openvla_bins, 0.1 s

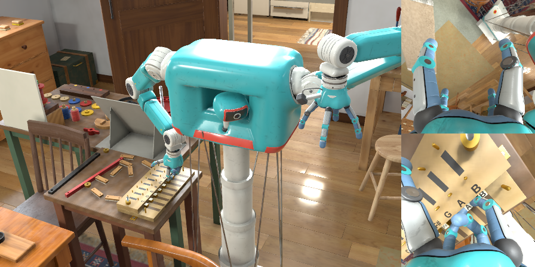R -120 181 1952, -8 78 62, 89 33 -31, 67, tips 0 -98 106, 12 0 124, 0 -17 79, -10 0 122. L 332 -9 1179, 6 87 50, -89 -18 41, 126, tips 0 73 123, 73 0 123, 0 -73 123, -73 0 123. Base. Camera 1162, -6 -86 -50

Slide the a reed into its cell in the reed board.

128 128 128 128 128 128 135 128 128 128 128 128 128 128 128 128 128 128 128 128 128 128 128 128 128 255 128 128 128 128 128 128 128 128 128 128 128 128 128 128 128
